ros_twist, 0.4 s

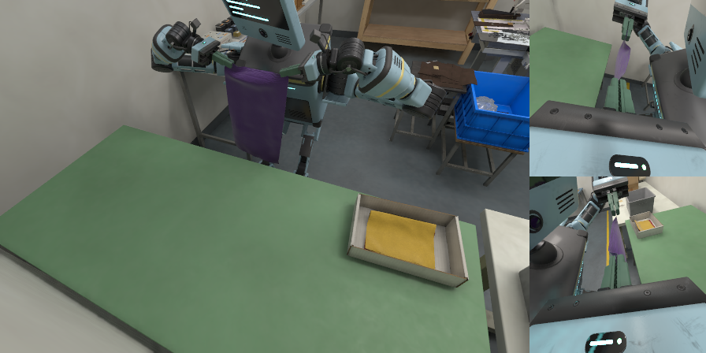R 350 -103 382, 0 94 -34, 100 0 2, 2. L 357 106 383, 1 -94 -35, -100 -1 0, 2. Base. Camera 1100 394 751, -60 -31 -73, -41 91 -5

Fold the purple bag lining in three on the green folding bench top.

right_twist: {linear: {x: -0.025, y: 0.002, z: -0.283}, angular: {x: -0.03, y: 0.08, z: -0.02}}
right_gripper: {position: 0.000}
left_twist: {linear: {x: -0.030, y: 0.000, z: -0.284}, angular: {x: 0.00, y: 0.07, z: 0.01}}
left_gripper: {position: 0.000}
cmd_vel: {linear: {x: 0.000, y: 0.000}, angular: {z: 0.000}}
